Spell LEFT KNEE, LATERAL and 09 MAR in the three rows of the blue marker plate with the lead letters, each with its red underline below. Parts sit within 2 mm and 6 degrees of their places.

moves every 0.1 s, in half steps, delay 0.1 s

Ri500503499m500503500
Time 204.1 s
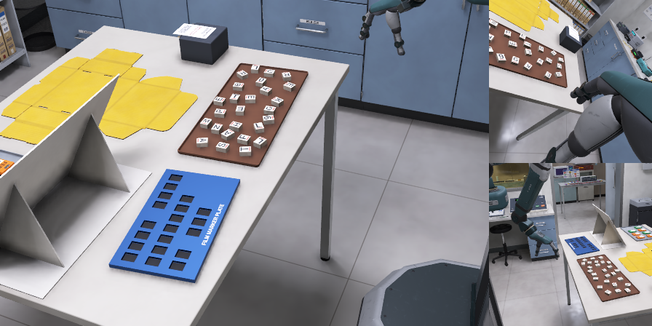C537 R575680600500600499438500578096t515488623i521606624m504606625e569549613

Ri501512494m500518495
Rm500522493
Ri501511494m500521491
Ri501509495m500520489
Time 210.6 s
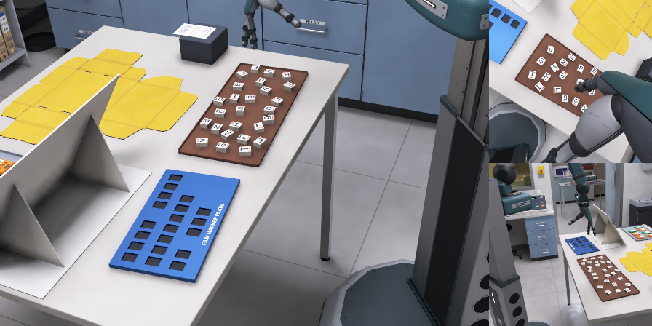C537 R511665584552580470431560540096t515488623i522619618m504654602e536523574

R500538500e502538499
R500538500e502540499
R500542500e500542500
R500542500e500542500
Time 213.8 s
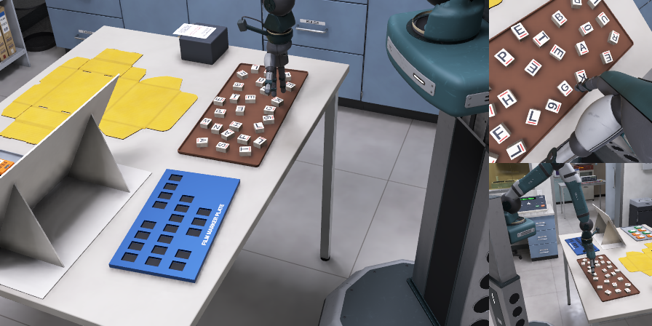C537 R507711599483580442523560576096t515488623i523620618m504654602e537568586

R498506514500518500500
hold
R500500500501500502500
hold
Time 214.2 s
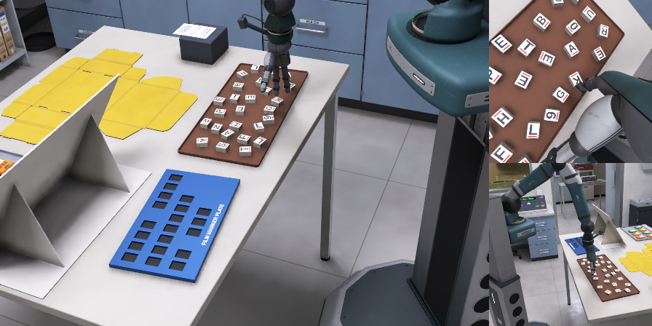C537 R507712602476580444532560573096t515488623i523620618m504654602e537570588

R500500500500500500500
hold
hold
R495506502
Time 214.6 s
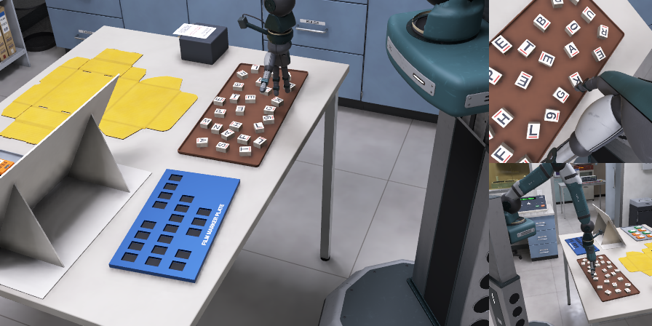C537 R507712602476580445532560573096t515488623i523620618m504654602e537570588

R490512507500498500500
R486516508
R486518508
R491526504
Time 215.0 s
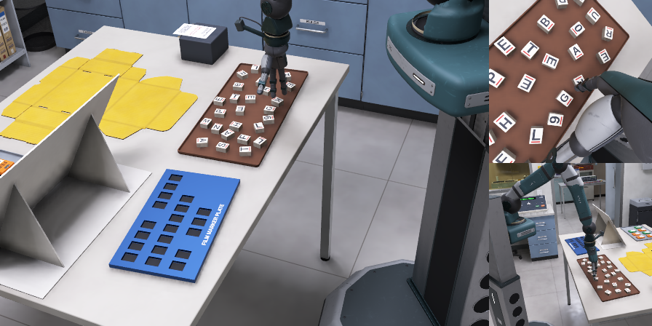C537 R504715604477580444531560573096t515488623i523620618m504654602e536572589

R498530501500496500500
R510522498500480500500
R522508495500460500500
R539500493501434502500
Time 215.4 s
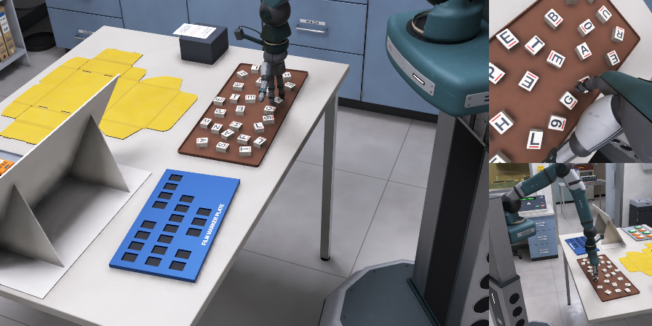C537 R505719604480580443526560575096t515488623i523620618m504654602e534577591

R551498497501410502500
R558500507500400500500
R556500516499400498500
R552500527500398500500
